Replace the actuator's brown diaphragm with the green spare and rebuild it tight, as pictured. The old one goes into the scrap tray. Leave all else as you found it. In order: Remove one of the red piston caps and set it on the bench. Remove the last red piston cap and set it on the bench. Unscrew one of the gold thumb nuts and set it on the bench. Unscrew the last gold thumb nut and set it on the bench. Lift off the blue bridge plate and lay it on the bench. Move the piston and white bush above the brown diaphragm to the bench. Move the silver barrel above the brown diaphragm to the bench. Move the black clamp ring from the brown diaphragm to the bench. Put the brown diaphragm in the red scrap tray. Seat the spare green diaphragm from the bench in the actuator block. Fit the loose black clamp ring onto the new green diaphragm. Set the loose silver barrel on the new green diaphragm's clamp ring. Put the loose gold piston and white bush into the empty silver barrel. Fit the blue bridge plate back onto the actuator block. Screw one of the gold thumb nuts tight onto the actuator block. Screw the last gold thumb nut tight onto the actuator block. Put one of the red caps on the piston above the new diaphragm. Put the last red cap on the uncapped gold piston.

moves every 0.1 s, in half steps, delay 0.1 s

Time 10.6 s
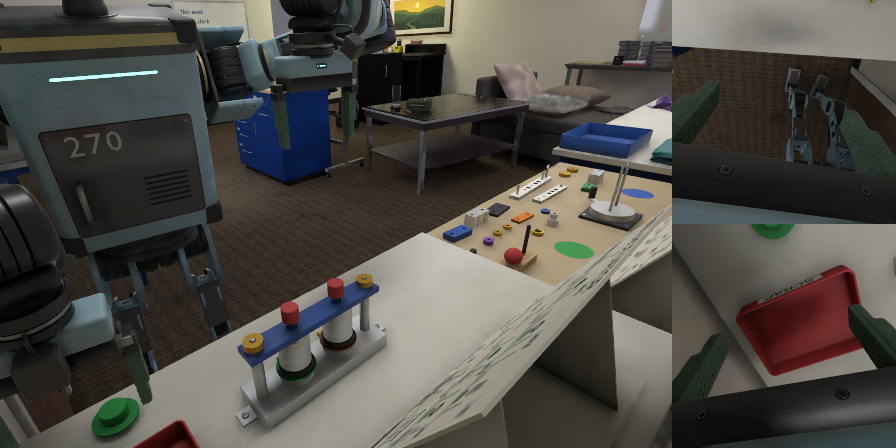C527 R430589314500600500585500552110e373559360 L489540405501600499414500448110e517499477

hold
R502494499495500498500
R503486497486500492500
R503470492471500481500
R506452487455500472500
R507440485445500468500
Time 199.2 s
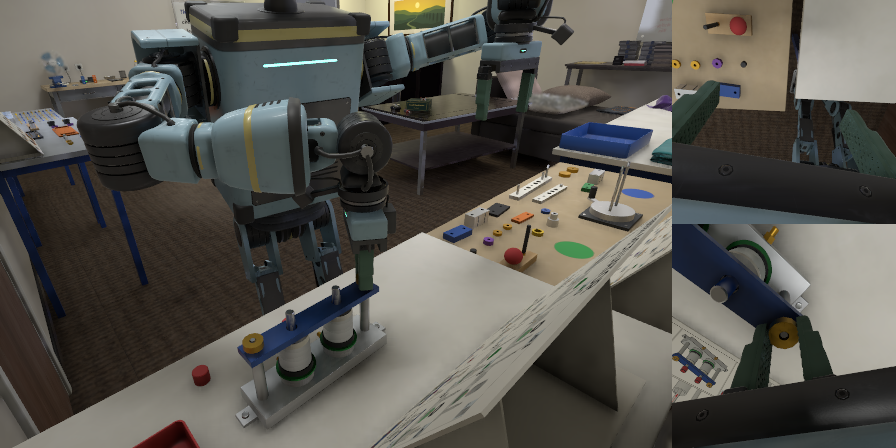C527 R506588372500600500490500600024e429532373 L580540443501600499414500449110e603501515

R502502499502612499500
R502502499502614499500e500508500
R502502499500614500500
R502502499500614500500
R502502499502614499500
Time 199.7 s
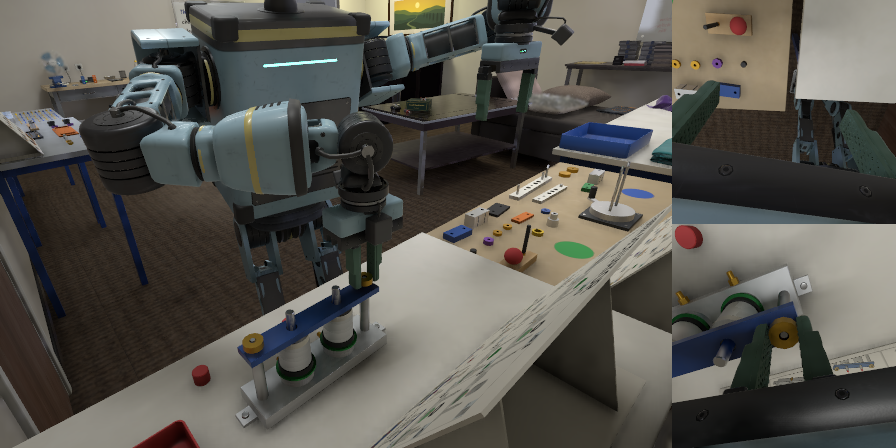C527 R506588372500600500588500547024e429533373 L580540443501600499414500449110e603501515

R502502499502616499500e499508503
R500502500500618500500
R500502500500618500500
R500502500500608500512
R500502500500564500500
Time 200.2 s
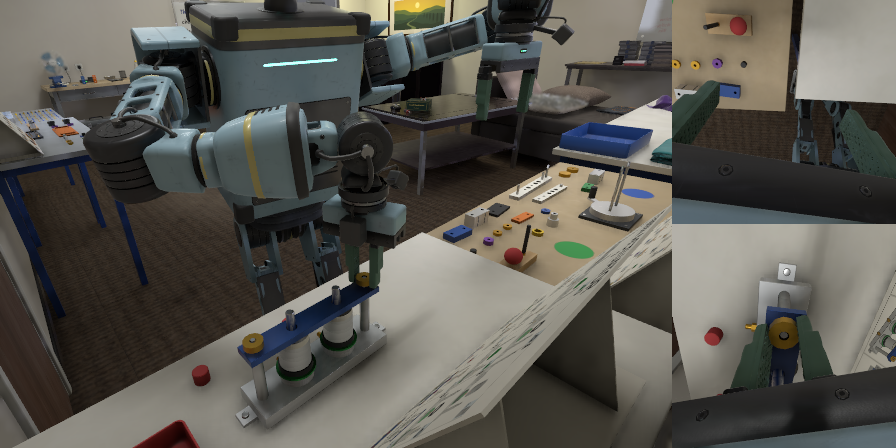C527 R506589372500600500588500452024e429536374 L580540443501600499414500449110e603501515

hold
hold
R499500498500488500500e499492498
R500500500500448500500
R500500500500406500500
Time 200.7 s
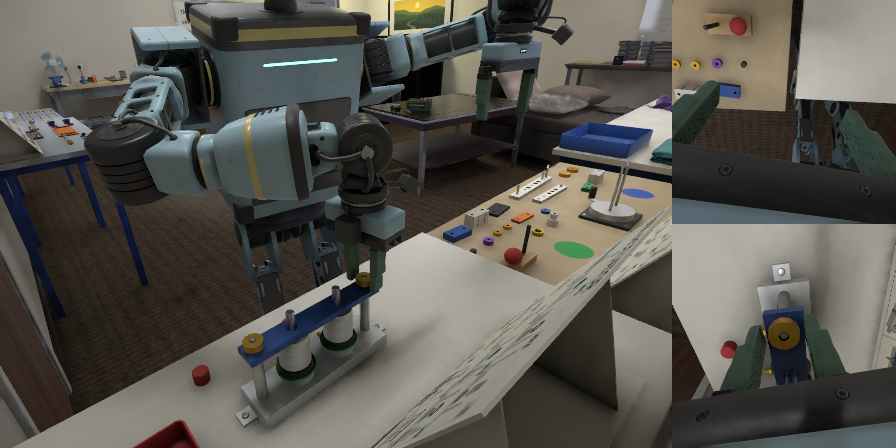C527 R506589372500600500577500436036e429537374 L580540442501600499414500449110e603501515

R500500500500386500500
R499500498500384500500e499486496
R500500500500384500500
R500500500500386500500
R500500500500384500500e499488498
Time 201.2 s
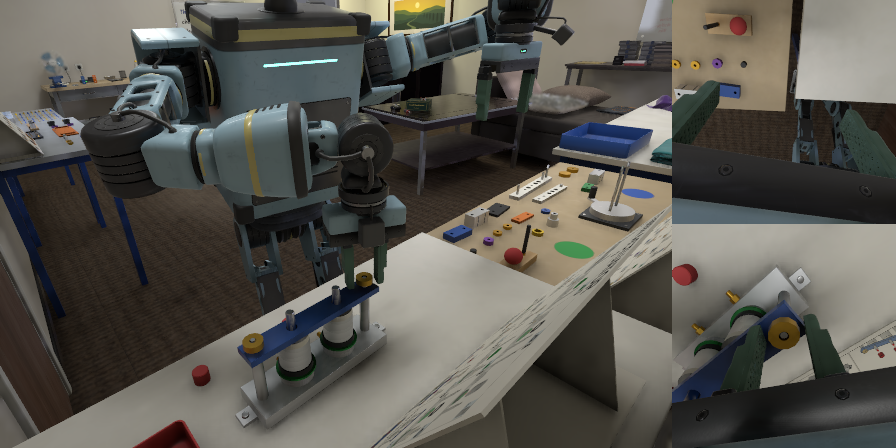C527 R506589372500600500594500535036e429534374 L580540442501600499414500449110e603501515

R500500500500384500500
R500500500500386500500
R500500500500386500500
R500500500500384500500e499488498
R500500500500384500500
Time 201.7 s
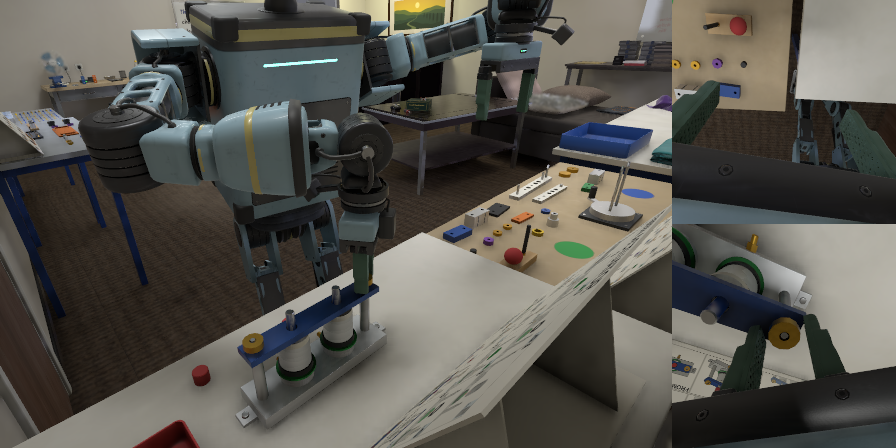C527 R506589371500600500524500597036e429533373 L580540442501600499414500449110e603501515

R500500500500384500500
R500500500500384500500
R502500499500384500500e500490500
R502500499500384500500
R501498502500386500500
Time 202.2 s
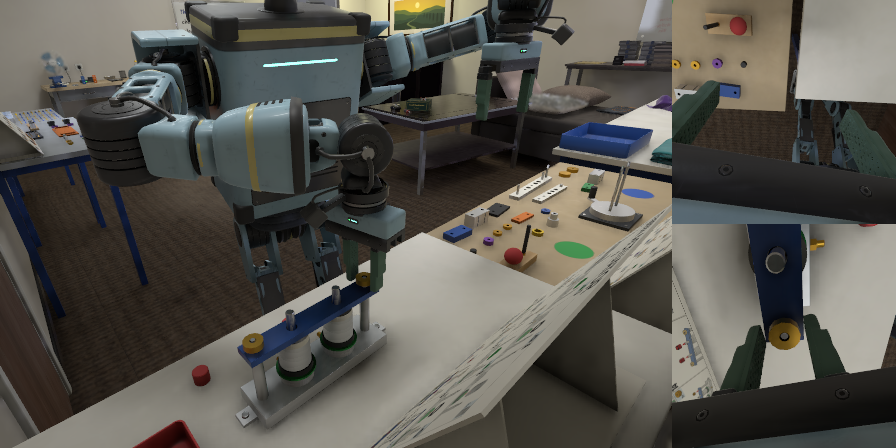C527 R506589371500600500424500565036e429530373 L580540442501600499414500449110e603501515

R498502501500386500500
R500500500500384500500e499490498
R500500500500384500500
R500500500499384498500
R500500500499384498500
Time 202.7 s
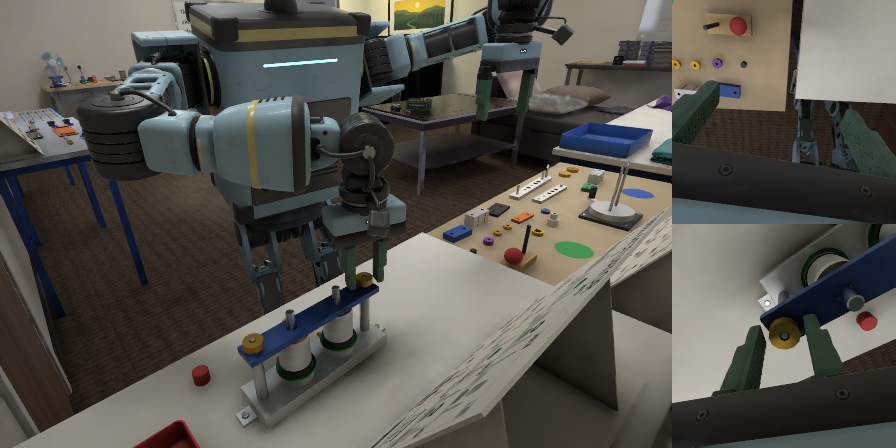C527 R507589372500600500412500453036e429529373 L580540442501600499414500449110e603501515

R500500500500386500500e502490499
R500500500500396500500
R500498500500436500500
R500500500
hold
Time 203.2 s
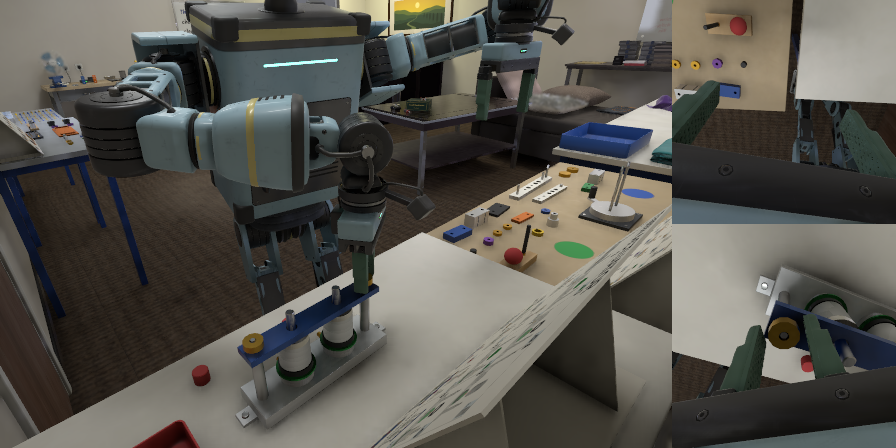C527 R506589372500600500474500403036e429527373 L580540442501600499414500449110e603501515

hold
R500500500500500500464
hold
hold
hold
R500500500500512500500
